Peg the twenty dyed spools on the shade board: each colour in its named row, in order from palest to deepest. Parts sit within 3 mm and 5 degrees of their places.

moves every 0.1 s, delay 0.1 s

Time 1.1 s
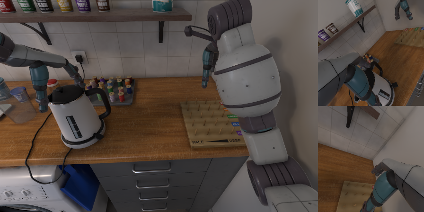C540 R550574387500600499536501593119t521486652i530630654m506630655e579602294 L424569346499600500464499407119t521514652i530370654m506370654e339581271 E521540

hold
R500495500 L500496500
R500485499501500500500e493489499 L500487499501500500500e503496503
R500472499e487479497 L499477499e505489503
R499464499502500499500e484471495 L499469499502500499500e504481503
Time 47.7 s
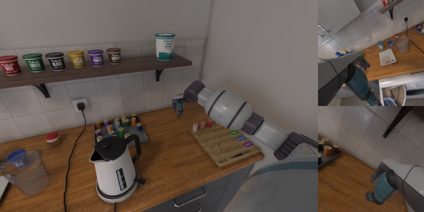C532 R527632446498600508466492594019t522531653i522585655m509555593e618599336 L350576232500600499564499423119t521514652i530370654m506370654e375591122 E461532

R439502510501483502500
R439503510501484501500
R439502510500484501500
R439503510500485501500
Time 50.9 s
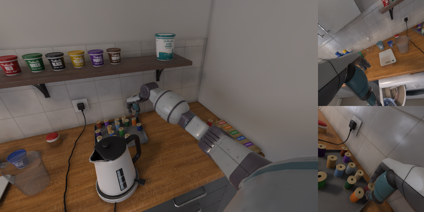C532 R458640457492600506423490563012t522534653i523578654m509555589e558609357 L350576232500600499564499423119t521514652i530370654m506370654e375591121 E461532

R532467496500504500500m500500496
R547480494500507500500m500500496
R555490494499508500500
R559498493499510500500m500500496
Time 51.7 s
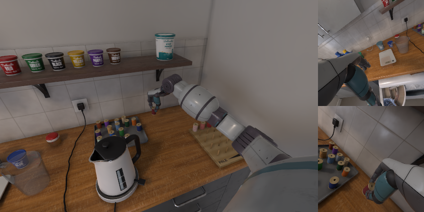C532 R495627453493599508440490579012t522534653i523579655m509555581e590605351 L350576232500600499564500423119t521514652i530370654m506370654e375591122 E461532

R558499493499515500500
R558499493499516499500
R558499493499516499500
R558499493499515499500
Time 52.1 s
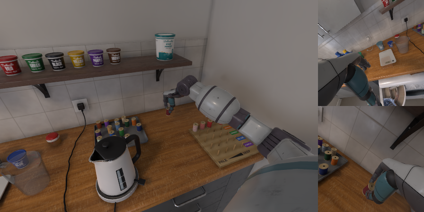C532 R519627450495599509458490590012t522534653i523579655m509555579e609600342 L350576232500600499564500423119t521514652i530370654m506370654e375591122 E461532

R558499493500515500500
R558499493500516499500
R558500492499516499500
R558499493499515499500
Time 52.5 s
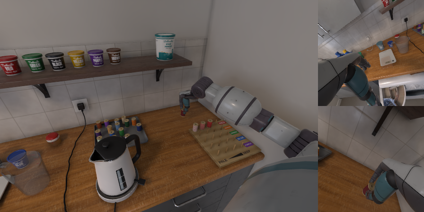C532 R545626447497599510481490598012t522534653i523579655m509555579e628593330 L350576232500600499564500423119t521514652i530370654m506370654e375591122 E461532

R559500493499515499500
R559500493499514499500
R559499494500513499500
R559499494500512499500
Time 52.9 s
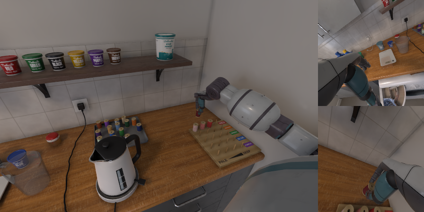C532 R566625444499600510498490599012t522534653i523579655m509555579e633596322 L350576232500600499564500423119t521514652i530370654m506370654e375591122 E461532

R559500494499512499500
R553502494499509499500
R544505495499507499500
R528509497500504499500
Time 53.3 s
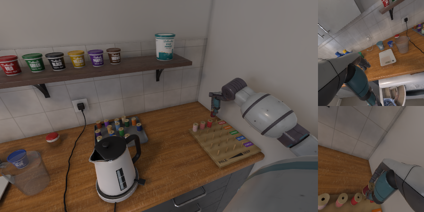C532 R590626442500600510513490599012t522534653i523579655m509555579e637603310 L350576232500600499564500423119t521514652i530370654m506370654e375591122 E461532

R514513498500503499500e502504492
R504511499
R501505500
hold
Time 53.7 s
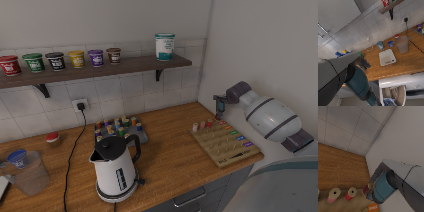C532 R594629441501600510515490598012t522534653i523579655m509555579e637604308 L350576232500600499564499423119t521514652i530370654m506370654e375591122 E461532

hold
hold
R499501501498500499500
R499501503497500498500
R499501503
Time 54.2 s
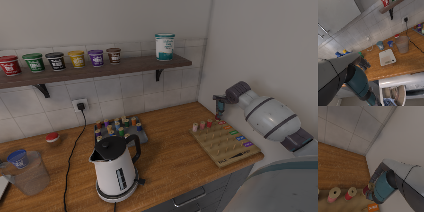C532 R594630441502600508515492598012t522534653i523579655m509555579e637604309 L350576232500600499564499423119t521514652i530370654m506370654e375591122 E461532

R499502501499500500500
R500504500
R500506500
R500505500
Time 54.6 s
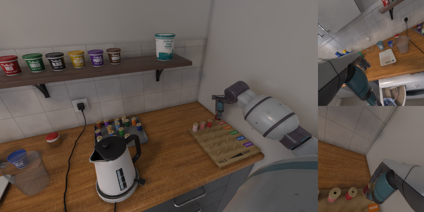C532 R594631442502600507515493599012t522534653i523579655m509555579e637603310 L350576232500600499564499423119t521514652i530370654m506370654e375591122 E461532

hold
hold
R500510500t501507499i501493498
R500520500t500502500i500498500
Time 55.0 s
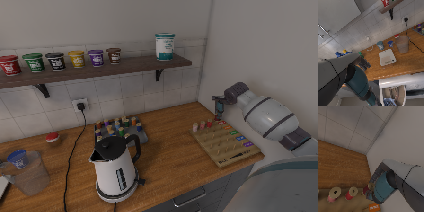C532 R593632442502600507515493599012t522534653i523579655m509555579e637603310 L350576232500600499564499423119t521514652i530370654m506370654e375591122 E461532

R500525500t500499500i500501500
R500520500
R500513500t500499500i500501500
hold
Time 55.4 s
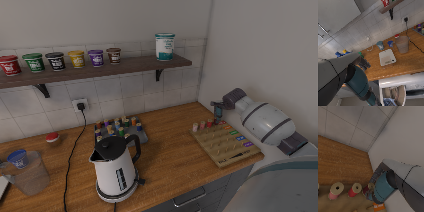C532 R593641442502600507515493599014t522533653i523580655m509555579e636606309 L350576232500600499564499423119t521514652i530370654m506370654e375591122 E461532

Rt500497500i499503500
Rt500497500
Ri500503500m500500501
R500499500t500499500i500503500m500499507
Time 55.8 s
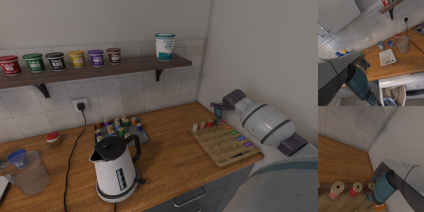C532 R593641442502600507515493599019t521530653i523583655m509555579e636607308 L350576232500600499564499423119t521514652i530370654m506370654e375591122 E461532

R499487500t500501500m500500507
R497473500m500500507e504488506
R483469501500498500500
R467478501500495500500m500500503
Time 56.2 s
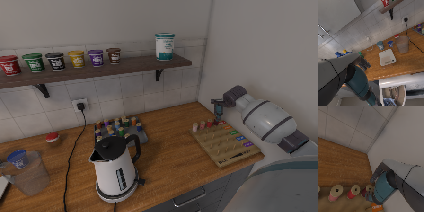C532 R592634442502600507515493599019t521531653i523585655m509555587e636605309 L350576232500600499564499423119t521514652i530370654m506370654e375591122 E461532

R452489502500491500500m499500503
R445497504500488500500
R442501504500485501500m500500503
R442501503500484501500m500500503e492485523
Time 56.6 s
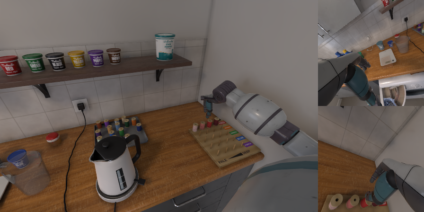C532 R570631443502600507499493600019t521531653i523586655m508554590e634599319 L350577232500600499564499423119t521514652i530370654m506370654e375591122 E461532

R442501503500482501500
R442500503500481501500
R442501503500480502500
R443501504500480502500
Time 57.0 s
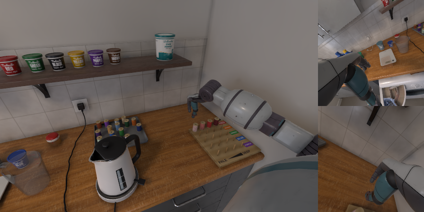C532 R550631444500600507477493597019t521531653i523586655m508554592e631593327 L350576232500600499564499423119t521514652i530370654m506370654e375591122 E461532

R445502504500480502500
R445501504500480502500
R446501504500480502500
R446500503500479502500
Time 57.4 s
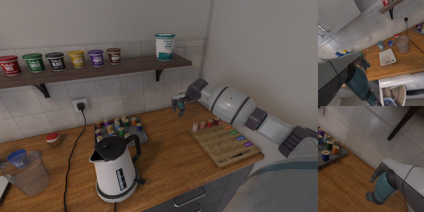C532 R527631446497600506452493587019t521531653i523586655m508554593e622593336 L350576232500600499564499423119t521514652i530370654m506370654e375591122 E461532

R447501503501479502500
R446501504501480501500
R446501504500480501500
R445500504500480501500
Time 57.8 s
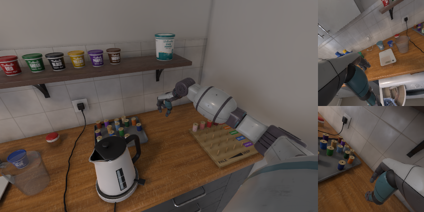C532 R506631447495600506429492570019t521531653i523586655m508554593e607599345 L350576232500600499564499423119t521514652i530370654m506370654e375591122 E461532

R444501504500480501500
R443501504501480501500
R442500504501481501500
R442501504500482501500
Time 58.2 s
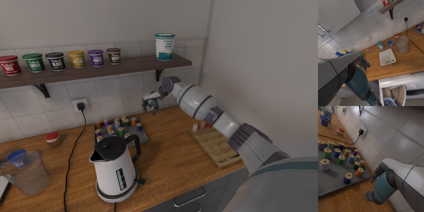C532 R483632449492600504412491547019t521531653i523586655m508554593e587603353 L350576232500600499564499423119t521514652i530370654m506370654e375591122 E461532

R442501504500483501500
R442501504501485501500
R443502504501487500500
R445503504500488500500
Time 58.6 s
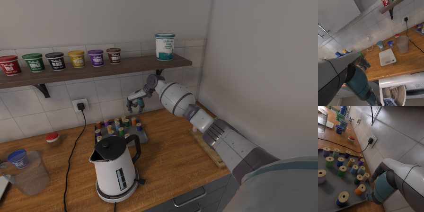C532 R459632450490600502404490526019t521531653i523586655m508554593e563603360 L350576232500600499564499423119t521514652i530370654m506370654e375591122 E461532

R456507503500491500500
R469512501501495500500
R486511501501498500500
R495504500
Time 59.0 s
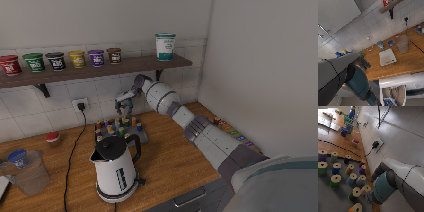C532 R443636451491600500402491515019t521531653i523586655m508554593e543600363 L350577232500600499564499423119t521514652i530370654m506370654e375591122 E461532

hold
hold
hold
hold
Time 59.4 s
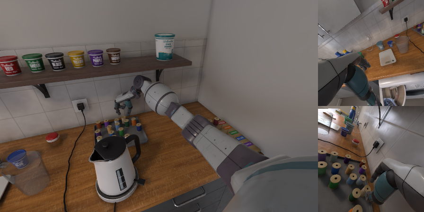C532 R443636451490600501402490515019t521531653i523586655m508554593e541600363 L350576232500600499564499423119t521514652i530370654m506370654e375591122 E461532

R499503501
R499507501
R498513500
R499516500
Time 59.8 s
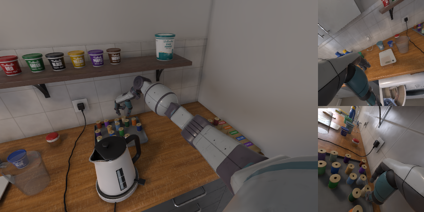C532 R442638451490600501402490515019t521531653i523586655m508554593e541600363 L350576232500600499564499423119t521514652i530370654m506370654e375591122 E461532

R499516500
R500513500
R500507500
R501503500
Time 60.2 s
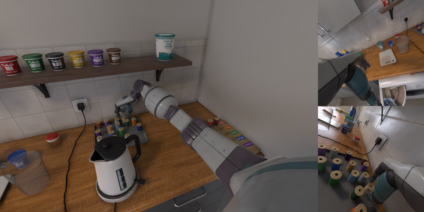C532 R442644451490600501402490515019t521531653i523586655m508554593e540602361 L350576232500600499564499423119t521514652i530370654m506370654e375591122 E461532

R500500500
hold
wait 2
Rt500501500i500496499
Rt500505500i501493500
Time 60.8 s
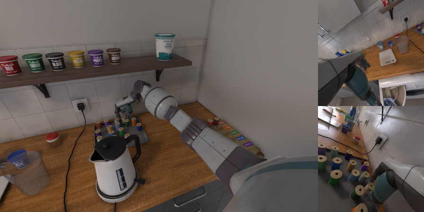C532 R442644451490600501402490515019t521531653i523586655m508554593e540602361 L350576232500600499564499423119t521514652i530370654m506370654e375591122 E461532

Ri500494500
Rt500504500i500495500
Rt500501500i500497499
R500497500t500504499i501494498m500500498
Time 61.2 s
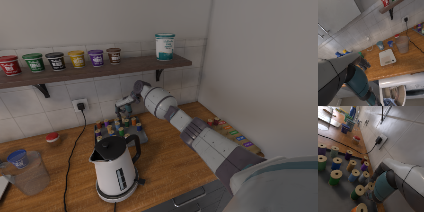C532 R442644451490600501402490515013t521534653i523580655m508554593e540602361 L350576232500600499564499423119t521514652i530370654m506370654e375591122 E461532

R500483500t501509497i502491497m500499496
R500468500t501511497i501491497
R501463501i501491498m500500496
R502472499500501500500m500500496
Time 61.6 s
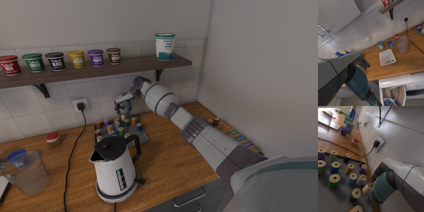C532 R442636451490600501402490515011t521535653i524578654m509554589e541601362 L350576232500600499564499423119t521514652i530370654m506370654e375591122 E461532

R509483497500502500500m500500496
R519490495499504500500m500500496
R535495491499508500500
R546496487500513501500m500500496
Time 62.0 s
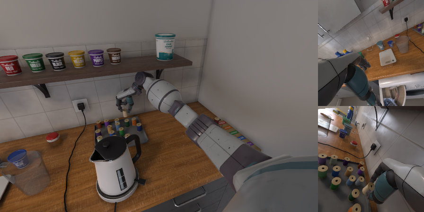C532 R447629450491600501402491519011t521535653i523578655m509554584e546599363 L350577232500600499564499423119t521514652i530370654m506370654e375591122 E461532

R554499484500517501500
R555498483500519501500t502510498m500500497
R553499483499520500500m500501498
R552501483499520500500e564498480
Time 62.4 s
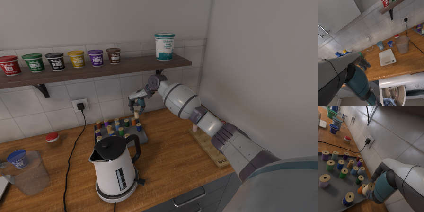C532 R468628444491599505410490542011t521535653i523578655m509554580e571606357 L350576232500600499564500423119t521514652i530370654m506370654e375591122 E461532

R553501483499519500500
R556500482499518500500
R557500481499515500500
R556500480499511500500
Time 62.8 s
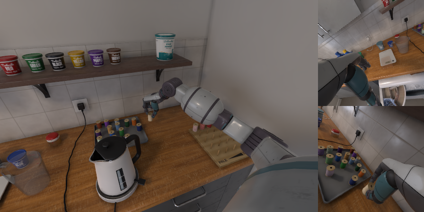C532 R490628437492599506424490565012t521535653i523578655m509555580e597604348 L350577232500600499564500423119t521514652i530370654m506370654e375591122 E461532

R550500481499506499500
R544500483
R539501485e542468481
R536501485e534481479
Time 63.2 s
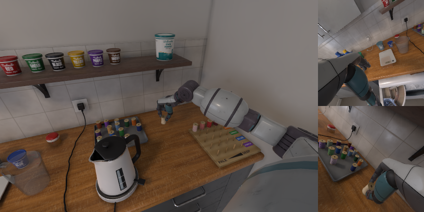C532 R510628430493599507430490570012t521535653i523578655m509555580e619594338 L350576232500600499564500423119t521514652i530370654m506370654e375591122 E461532

R534500486e523504475
R534500486e513526470
R541499485e511534464
R550500483e515530459
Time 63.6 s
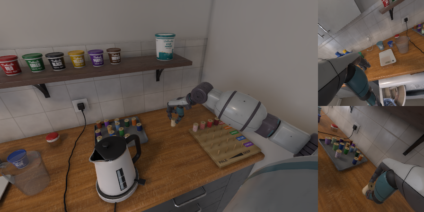C532 R524628423492599507429490570012t521535653i523578655m509555580e629594328 L350576232500600499564500423119t521514652i530370654m506370654e375591122 E461532

R556501483
R558500486
R557500489
R553502492
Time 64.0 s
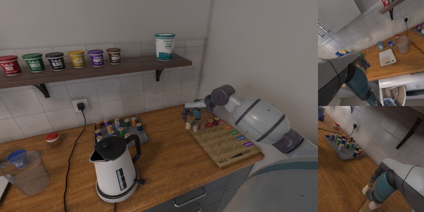C532 R546627417492599507429489570012t521535653i523579655m509555580e636604311 L350576232500600499564500423119t521514652i530370654m506370654e375591122 E461532

R542504496
R528507498
R515506499
hold
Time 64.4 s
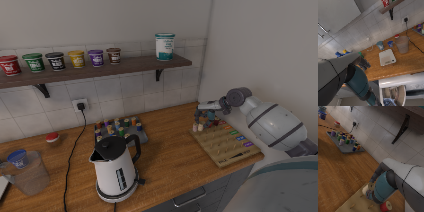C532 R561629415492599507429490570012t521535653i523579655m509555580e639608301 L350576232500600499564500423119t521514652i530370654m506370654e375591122 E461532

hold
hold
R499501501
hold
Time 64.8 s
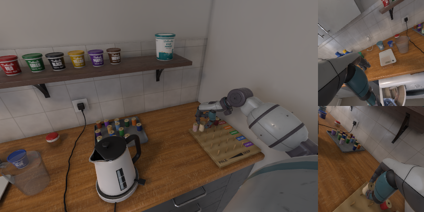C532 R562629415493600506429491570012t521535653i523579655m509555580e639608301 L350576232500600499564499423119t521514652i530370654m506370654e375591122 E461532

R499502501
R499503500
R499505500
R500506500
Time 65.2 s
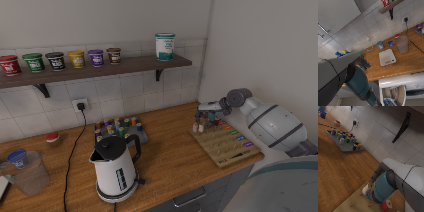C532 R562630415493600506429491570012t521535653i523579655m509555580e639608301 L350576232500600499564499423119t521514652i530370654m506370654e375591122 E461532

R500505500
hold
hold
hold
R500510500t501505499i500495499
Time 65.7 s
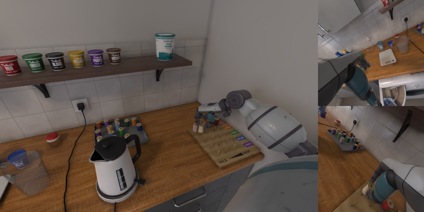C532 R562632415493600506429491570012t521535653i523579655m509555580e639609300 L350576232500600499564499423119t521514652i530370654m506370654e375591122 E461532

R500520500t501500500i500499500
R500525500t500499500i500501500
R500520500t500499500
R500512500t500499500i500501500
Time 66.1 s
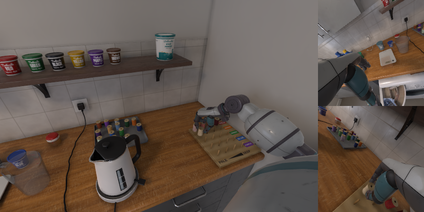C532 R561639415493600506429491570014t521533653i523580655m509555580e638611299 L350576232500600499564499423119t521514652i530370654m506370654e375591122 E461532

Rt500499500i500501500
R500500500t500497500i500503500
hold
Rt500498500i499504500m500499504
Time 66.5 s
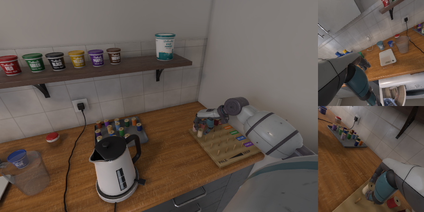C532 R562641415493600506429491570017t521532653i523582655m509555580e638612298 L350576232500600499564499423119t521514652i530370654m506370654e375591122 E461532

R500499500t501500500m500500507
R499486500t500501500m500499509
R496472500m500498505
R481469502500499500500m500499505
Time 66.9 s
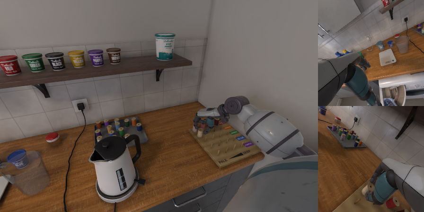C532 R561636415493600506429491570018t521531653i522585655m509554588e638610299 L350576232500600499564499423119t521514652i530370654m506370654e375591122 E461532

R464478503500498500500m500500503
R450489504500497500500
R443497505500496500500m500501502
R441501505500495500500t500499500m500501502
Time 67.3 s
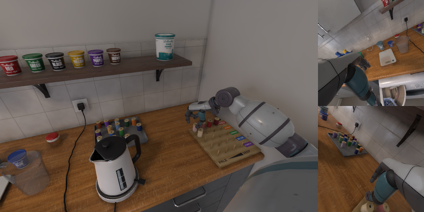C532 R546630416493600506427491568018t521531653i522585655m509553591e637606308 L350576232500600499564499423119t521514652i530370654m506370654e375591122 E461532

R441501505500495501500
R443501504500495501500e483484536
R446501504500495501500e484480535
R450500504501495501500e481486532
